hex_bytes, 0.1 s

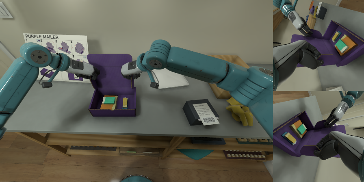R -20 363 408, 8 87 48, -99 0 16, 1, tips 16 40 123, 21 55 124, 4 57 123. L -221 363 409, -8 88 48, -99 0 -15, 2, tips 16 -39 123, 21 -54 123, 5 -58 124. Base. Head 0 49. Camera 1353, 0 75 66, 100 0 0

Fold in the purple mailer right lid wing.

8657ED7FE7E9757810FFF8008008008008008008008008008678117FC82075A7E7FFF800800800800800800800800800800800800800800
